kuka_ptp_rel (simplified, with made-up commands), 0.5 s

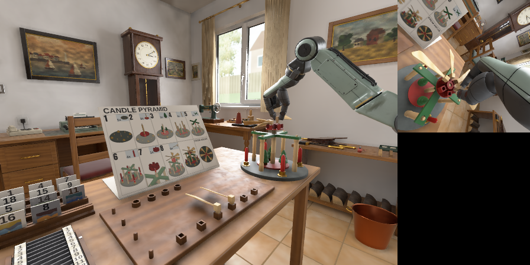R joints -30 3 134 -21 -101 -7, 491 150 219, 10 -30 -95, 94 33 -1, 0, tips 21 43 148, 22 68 151, 8 54 76, -13 52 67. Torso joints 670. Camera -105 724 273, 92 -35 -16, -35 -94 -1

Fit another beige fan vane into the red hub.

PTP_REL {A1 -0.01, A2 -1.17, A3 -1.04, A4 0.13, A5 2.06, A6 0.82}
GRIP(0.5)
